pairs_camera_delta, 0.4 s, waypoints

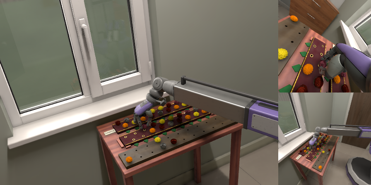R 23 165 1343, 12 88 45, -98 18 -10, 20, tips 15 28 122, 23 62 123, 6 63 123, -8 29 64, -17 31 57. Camera 804, -12 -88 -46

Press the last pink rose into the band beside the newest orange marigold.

position x=+1 y=+7 z=+4 rotation rx=+0.1 ry=-0.2 rz=-0.2 grip=-15 thumb thumb_x=+2 thumb_y=+21 thumb_z=-7 index index_x=-2 index_y=-10 index_z=-2 middle middle_x=+0 middle_y=-9 middle_z=-4 ring ring_x=+0 ring_y=+0 ring_z=-1 little little_x=+1 little_y=+0 little_z=+1
